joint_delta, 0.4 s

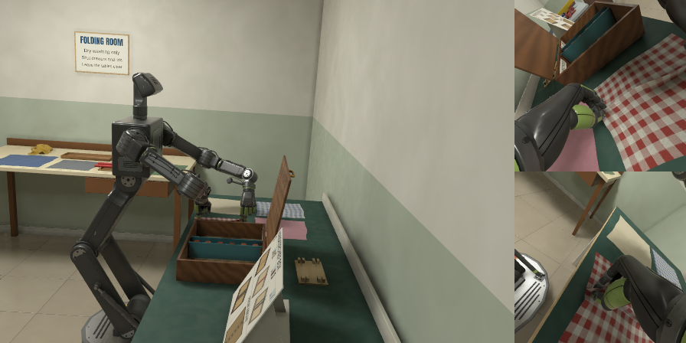R joints 65 23 -105 108 56 -38 4, 304 58 16, 1 0 -100, 0 100 0, 0, tips 15 32 124, 18 46 124, 6 45 63, -10 41 57, -22 41 51. L joints 57 22 -67 64 92 -64 -62, 524 57 38, -1 0 -100, 0 100 0, 0, tips 17 -52 122, 24 -64 125, 6 -59 125, -10 -43 56, -22 -42 50. Torso joints 473. Base. Camera 551 -2043 777, 1 97 -23, 100 0 6

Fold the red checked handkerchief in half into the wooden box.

R541513527556529459522500t502518494i503484492m500500500r500501499l500500500 L520535509584481493555500t500493497i499505499m500506497r499500500l500500500
